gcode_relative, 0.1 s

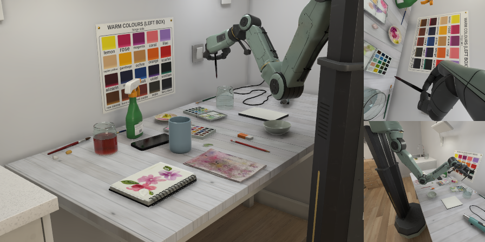R 754 131 248, 75 -15 -64, 20 98 1, 0, tips 22 43 129, 25 64 131, 8 53 81, -14 50 72. Base. Camera -1018 731 557, 92 -23 -31, -25 -97 -2

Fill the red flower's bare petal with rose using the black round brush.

G91 G1 X20.6 Y-12.8 Z-6.1 A0.1 B-1.2 C0.3 S0.0
